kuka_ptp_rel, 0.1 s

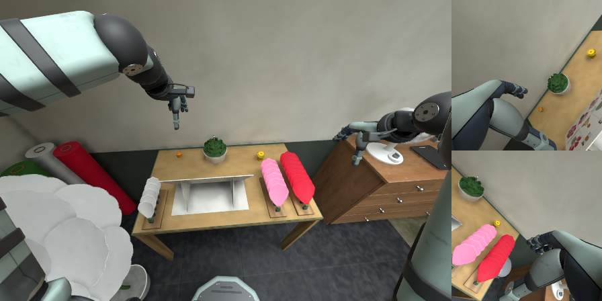R joints 160 -16 -55 114 -55 -20 -4, 455 -331 520, 0 0 -100, 100 0 0, 81, tips 13 -10 103, 18 89 104, 3 90 105, -11 90 102. L joints 151 24 53 91 64 -22 -25, 540 160 563, 0 0 -100, -100 0 0, 81, tips 13 11 103, 20 -89 104, 5 -89 105, -9 -34 56. Torso joints 839. Base. Camera 135 3 825, 71 2 -71, 3 -100 0

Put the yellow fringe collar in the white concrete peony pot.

R: PTP_REL {A1 -0.06, A2 0.03, A3 0.03, A4 -0.08, A5 0.02, A6 0.01, A7 0.05}
L: PTP_REL {A1 -0.06, A2 -0.05, A3 -0.02, A4 -0.10, A5 -0.03, A6 -0.01, A7 -0.04}
SET_base({forward 22.8, left 2.1, turn_left -2.29})
